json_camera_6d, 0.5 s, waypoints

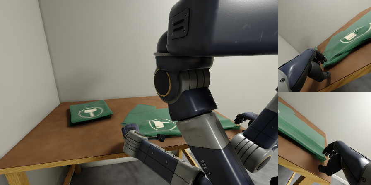R 577 194 754, -6 70 71, -15 -71 69, 40, tips 15 18 124, 21 73 125, 4 73 125, -13 73 122, -28 75 109. L -27 233 662, -6 70 71, 15 71 -69, 37, tips 14 -21 125, 21 -73 125, 4 -73 125, -13 -73 122, -28 -75 110. Base. Camera 1275, -2 -95 -30
{"right": {"position": [0.577, 0.194, 0.754], "rotation": [-0.987, 0.068, -0.143, -0.149, -0.711, 0.688], "gripper": 0.040, "thumb": [0.015, 0.018, 0.124], "index": [0.021, 0.073, 0.125], "middle": [0.004, 0.073, 0.125], "ring": [-0.013, 0.073, 0.122], "little": [-0.028, 0.075, 0.109]}, "left": {"position": [-0.027, 0.233, 0.662], "rotation": [0.987, -0.065, 0.149, 0.150, 0.712, -0.686], "gripper": 0.037, "thumb": [0.014, -0.021, 0.125], "index": [0.021, -0.073, 0.125], "middle": [0.004, -0.073, 0.125], "ring": [-0.013, -0.073, 0.122], "little": [-0.028, -0.075, 0.110]}, "base": [0.000, 0.000, 0.000]}

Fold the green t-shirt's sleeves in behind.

{"right": {"position": [0.578, 0.172, 0.739], "rotation": [-0.987, 0.068, -0.143, -0.152, -0.645, 0.749], "gripper": 0.048, "thumb": [0.015, 0.015, 0.124], "index": [0.021, 0.079, 0.125], "middle": [0.004, 0.079, 0.125], "ring": [-0.013, 0.080, 0.122], "little": [-0.028, 0.082, 0.109]}, "left": {"position": [-0.026, 0.212, 0.648], "rotation": [0.987, -0.065, 0.149, 0.156, 0.645, -0.748], "gripper": 0.048, "thumb": [0.015, -0.015, 0.125], "index": [0.021, -0.079, 0.125], "middle": [0.004, -0.079, 0.125], "ring": [-0.013, -0.080, 0.122], "little": [-0.028, -0.082, 0.110]}, "base": [0.000, 0.000, 0.000]}
